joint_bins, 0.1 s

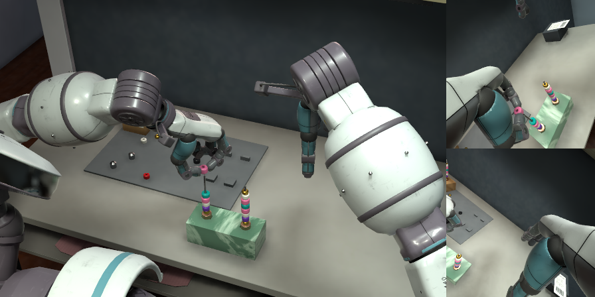R joints 97 78 -22 125 -99 97 -140, 590 -403 306, 0 0 -100, 100 0 0, 119, tips 21 -14 152, 30 130 154, 6 130 155. L joints 116 17 -66 119 59 -92 53, 606 -175 182, 1 -1 -100, -77 64 -2, 3, tips 24 -41 133, 27 -74 135, 8 -55 81. Torso joints 272. Base. Camera -407 -519 1071, 76 22 -61, 26 -96 -3

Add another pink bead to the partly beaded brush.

128 128 128 128 128 128 128 255 128 128 128 128 128 128 128 128 128 128 128 128 128 128 128 128 0 128 128 128 128 128 128 128 128 128 128 128 128 128
